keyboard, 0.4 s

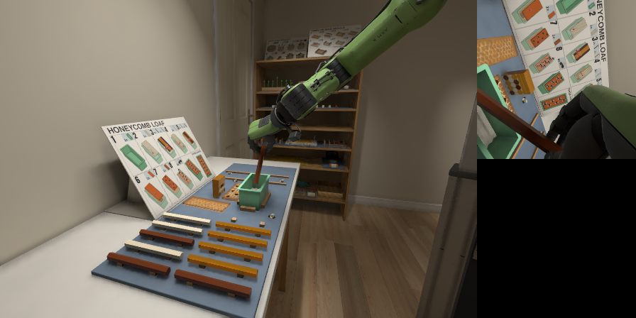R 79 150 718, 17 72 67, -96 -2 27, 10, tips 15 34 124, 24 59 125, 6 59 125, -10 42 56. Base. Camera 330, 0 25 97, 100 1 0

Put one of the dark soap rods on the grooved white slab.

> d2 f35 w7 k6 q1 j3 x10
